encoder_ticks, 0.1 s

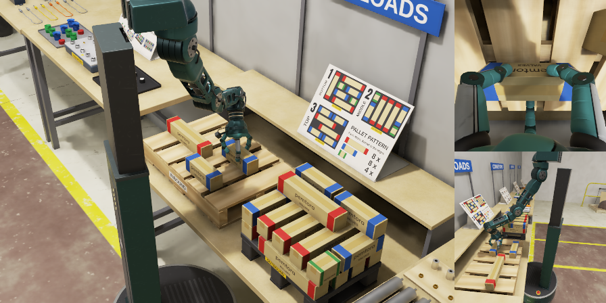R joints -46 29 44 -20 -108 -30, 363 245 157, 0 0 -100, 24 97 0, 73, tips 0 -44 152, 35 20 152, -43 25 153. Torso joints 788. Base. Camera -315 -1627 1520, 27 78 -56, 95 -33 -1
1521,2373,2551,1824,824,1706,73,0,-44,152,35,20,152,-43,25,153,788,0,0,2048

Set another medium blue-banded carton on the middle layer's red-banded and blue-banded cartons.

1523,2368,2570,1820,812,1697,29,0,-27,147,16,9,146,-17,10,146,788,0,0,2048
